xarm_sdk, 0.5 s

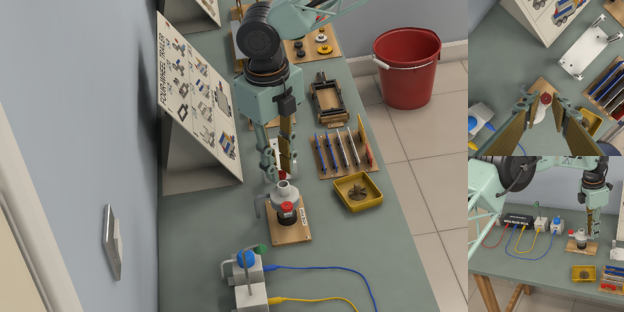R 1005 -309 116, 0 0 -100, -82 -57 0, 29. Camera 1065 984 1196, 2 -78 -62, -99 8 -14
arm.set_servo_cartesian([1005.3, -308.7, 116.2, -179.9, 0.0, -55.5])
arm.set_gripper_position(142)

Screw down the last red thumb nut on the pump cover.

arm.set_servo_cartesian([1005.2, -308.6, 115.5, -179.9, 0.0, -30.8])
arm.set_gripper_position(139)
